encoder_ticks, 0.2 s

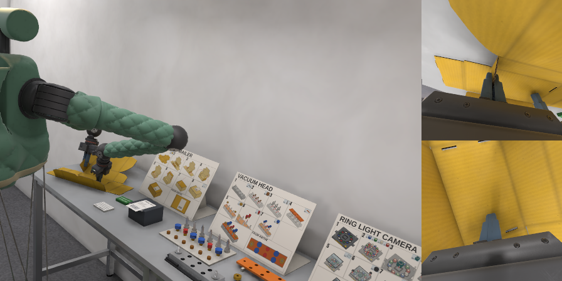R joints 72 33 -107 109 52 -50 1, 659 20 867, 21 34 -92, 98 -7 20, 0. L joints 77 38 -103 90 95 -80 53, 736 190 901, -33 0 -94, 3 -100 -1, 2. Torso joints 850. Base. Camera -1049 -1396 1704, 88 40 -25, 43 -89 11
2868,2426,827,3293,2644,1484,2062,0,2925,2484,871,3075,3128,1137,2649,2,850,0,0,2048

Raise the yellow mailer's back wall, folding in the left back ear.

2860,2421,823,3282,2639,1488,2064,0,2943,2531,839,3199,2953,1251,2767,0,850,0,0,2048
